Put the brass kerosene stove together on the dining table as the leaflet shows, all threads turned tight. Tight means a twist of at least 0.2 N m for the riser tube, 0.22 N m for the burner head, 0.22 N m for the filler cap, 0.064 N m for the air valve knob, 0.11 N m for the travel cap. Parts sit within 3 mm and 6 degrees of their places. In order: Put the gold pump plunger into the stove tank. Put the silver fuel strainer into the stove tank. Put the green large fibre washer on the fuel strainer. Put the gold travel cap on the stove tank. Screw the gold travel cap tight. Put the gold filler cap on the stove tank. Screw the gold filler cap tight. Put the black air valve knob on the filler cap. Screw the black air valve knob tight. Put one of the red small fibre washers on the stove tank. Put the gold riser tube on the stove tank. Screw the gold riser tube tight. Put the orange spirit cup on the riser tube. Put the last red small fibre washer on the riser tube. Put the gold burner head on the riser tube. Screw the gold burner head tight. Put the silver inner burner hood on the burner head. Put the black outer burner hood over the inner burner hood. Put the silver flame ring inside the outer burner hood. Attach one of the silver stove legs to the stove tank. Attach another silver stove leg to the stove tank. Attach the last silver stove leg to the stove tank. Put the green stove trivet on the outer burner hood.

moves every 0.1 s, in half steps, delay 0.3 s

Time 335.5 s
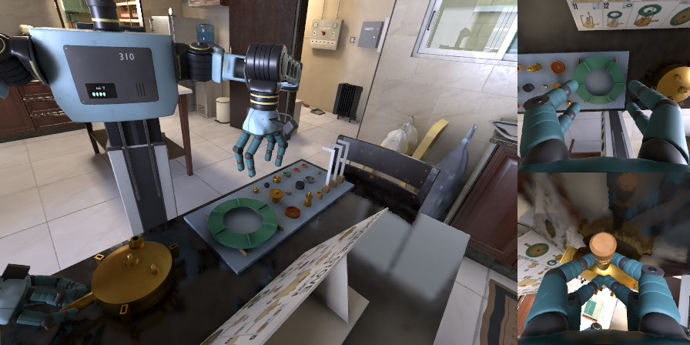C531 R411620322569563536434534567015t518484630i519515630m481505631r481495631e324558355 L505566379500600497428498430064t519539631i519459631m481459631r481541631e522526454

L560516653503430504500t500496500i500506500m500506500r500494500
L562516653501430504500t500498499i500502499m500502499r500498499
L561516651501428504500t500494498i500507498m500507498r500493498
L561518651501428506500t500499500i500502500m500502500r500498500
L561520651501428506500m500501500e411472575
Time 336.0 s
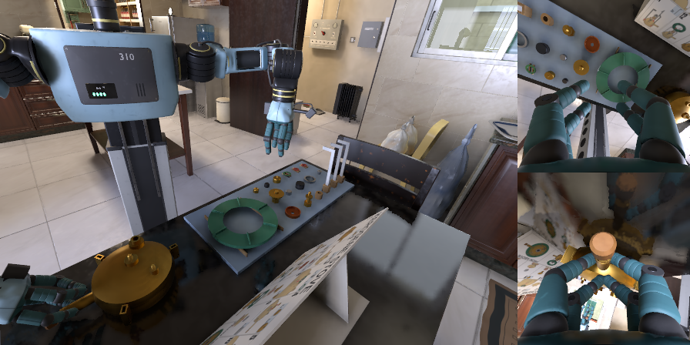C531 R411620322569563536434534567015t518484630i519515630m481505631r481495631e324558355 L518570411499600496469495405036t519526631i519474632m481474632r481526632e513515490

L563522649501430504500e419482560
L565528648501430504500e432488546
L569534646501432504500e448490531
L572542641501434506500e470498518
L577554631501436506500e493510507
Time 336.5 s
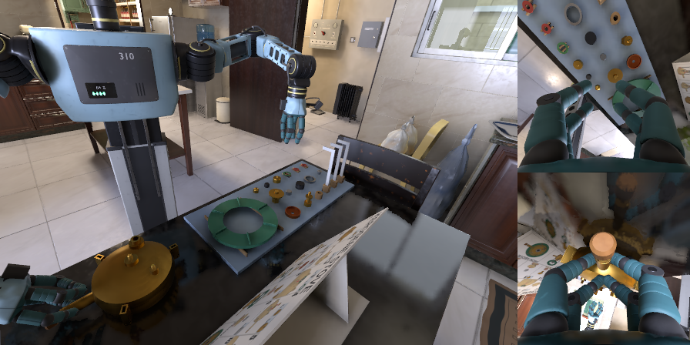C531 R411620322569563536434534567015t518484630i519515630m481505631r481495631e325558355 L531574443497600494521495402031t519524631i519476631m481476631r481524631e493506510

L581566620503438504500e516520496
L588584599503440504500
L591602576503444504500
L591618544503448504500
L587626514504454501500
